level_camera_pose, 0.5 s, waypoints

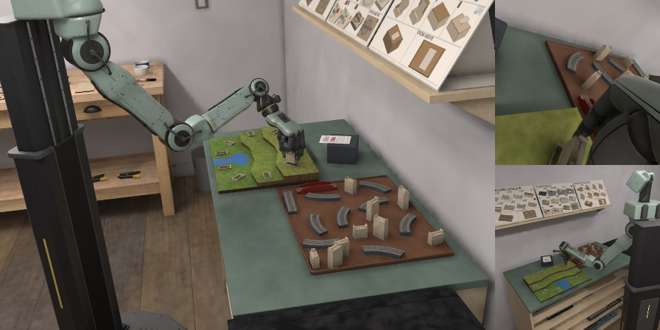R 109 789 1790, 1 100 -3, 77 -2 -64, 20, tips 20 29 148, 20 82 150, 8 54 76, -14 51 68. Base. Camera 876, -3 42 91, 100 6 0
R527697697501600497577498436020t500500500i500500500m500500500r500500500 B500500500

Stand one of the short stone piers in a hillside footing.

R527698698501600498577498437005t501513497i502487497m500499501r500499500
